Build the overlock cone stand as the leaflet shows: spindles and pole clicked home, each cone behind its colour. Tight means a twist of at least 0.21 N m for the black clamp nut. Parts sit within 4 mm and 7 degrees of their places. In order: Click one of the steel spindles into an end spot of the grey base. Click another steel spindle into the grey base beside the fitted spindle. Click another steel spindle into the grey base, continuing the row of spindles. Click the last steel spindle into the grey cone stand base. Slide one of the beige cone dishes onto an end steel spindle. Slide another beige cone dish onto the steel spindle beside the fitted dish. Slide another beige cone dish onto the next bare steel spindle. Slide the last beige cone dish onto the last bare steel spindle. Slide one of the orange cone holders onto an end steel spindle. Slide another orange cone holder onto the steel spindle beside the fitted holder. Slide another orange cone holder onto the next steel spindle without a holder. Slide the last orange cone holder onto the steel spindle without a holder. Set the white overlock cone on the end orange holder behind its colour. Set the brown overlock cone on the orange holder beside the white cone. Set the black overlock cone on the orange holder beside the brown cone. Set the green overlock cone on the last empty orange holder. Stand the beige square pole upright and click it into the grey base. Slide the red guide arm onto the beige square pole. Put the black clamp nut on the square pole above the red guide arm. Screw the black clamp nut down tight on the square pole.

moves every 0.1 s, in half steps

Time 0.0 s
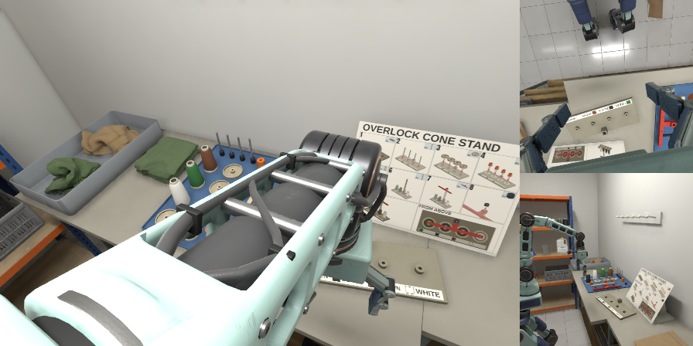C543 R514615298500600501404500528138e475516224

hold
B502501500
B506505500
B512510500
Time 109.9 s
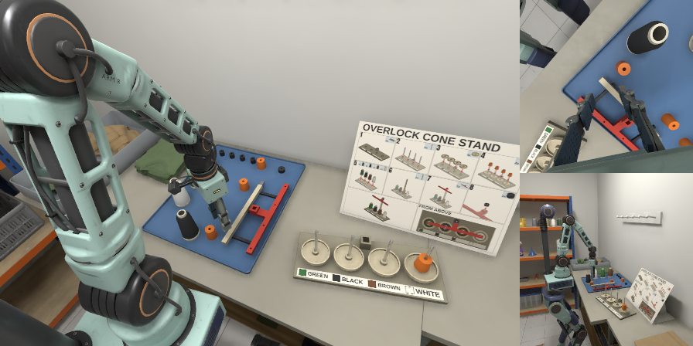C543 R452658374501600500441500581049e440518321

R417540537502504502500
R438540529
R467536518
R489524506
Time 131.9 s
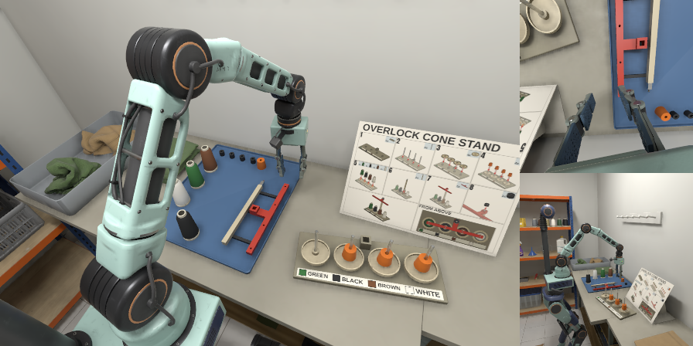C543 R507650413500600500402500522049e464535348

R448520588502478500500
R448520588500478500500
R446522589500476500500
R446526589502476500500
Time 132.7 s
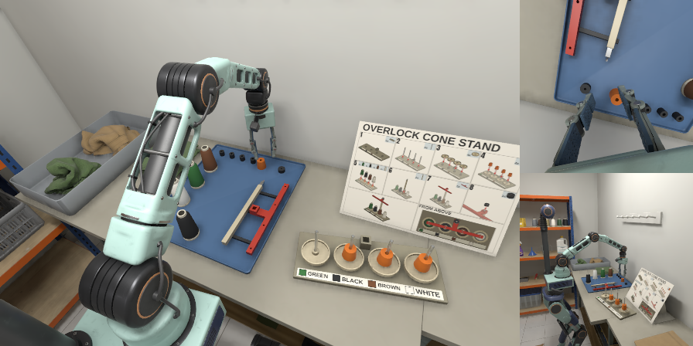C543 R484661451500600500401500489049e460557372

R466532559502490500500
R482528534502496500500
R493518516
R499508504
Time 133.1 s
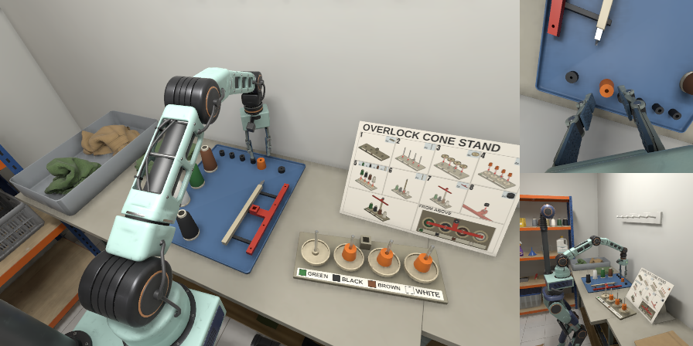C543 R480667458500600500401500485049e459566378

hold
R500500500
hold
R500504500
R500512498
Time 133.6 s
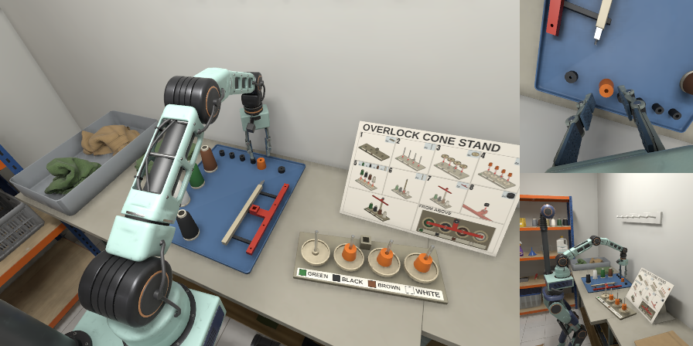C543 R480667458500600501401500485049e459566378

R500524498
R500538500
R502540500
R502528500
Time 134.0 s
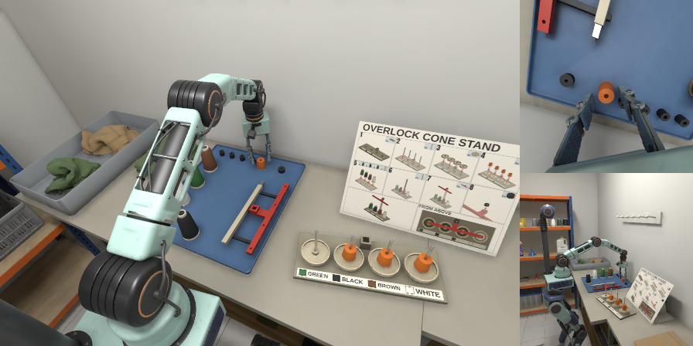C543 R480674458500600501401500485049e459569379

R500516500
hold
hold
R500498500500500500478
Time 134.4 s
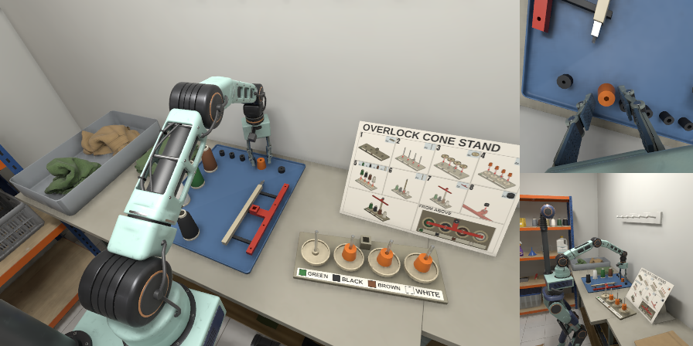C543 R480676458500600501401500485049e459570380

hold
hold
hold
hold
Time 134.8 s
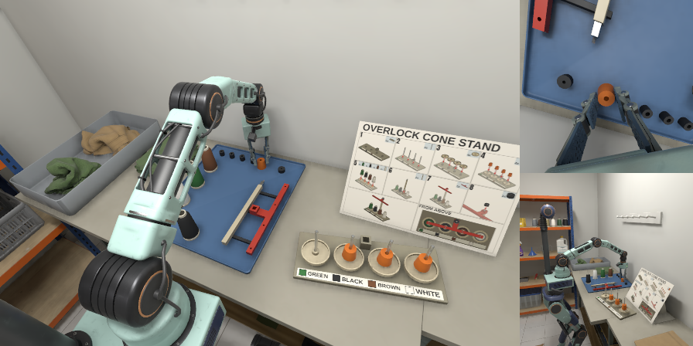C543 R480676458500600501401500485032e459570380

hold
R500500500500500500493
hold
hold
R500500500500500500504
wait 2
